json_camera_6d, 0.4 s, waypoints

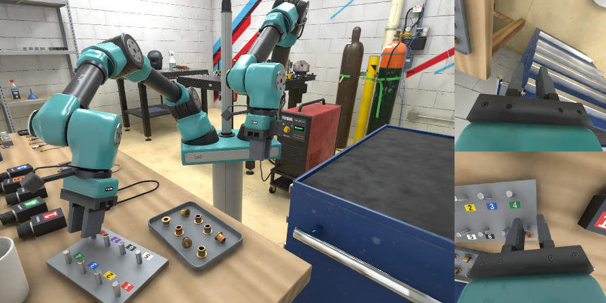R -281 149 514, -15 99 3, -91 -15 38, 25. L 86 7 687, -6 97 22, 54 -15 83, 25. Camera 1250, 0 -93 -37
{"right": {"position": [-0.281, 0.149, 0.514], "rotation": [-0.379, -0.027, -0.925, -0.913, -0.154, 0.378], "gripper": 0.025}, "left": {"position": [0.086, 0.007, 0.687], "rotation": [-0.839, -0.171, 0.517, 0.541, -0.152, 0.827], "gripper": 0.025}}

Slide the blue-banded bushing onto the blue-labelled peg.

{"right": {"position": [-0.272, 0.132, 0.508], "rotation": [-0.379, -0.026, -0.925, -0.913, -0.156, 0.378], "gripper": 0.025}, "left": {"position": [0.088, 0.007, 0.686], "rotation": [-0.803, -0.167, 0.572, 0.593, -0.135, 0.794], "gripper": 0.025}}
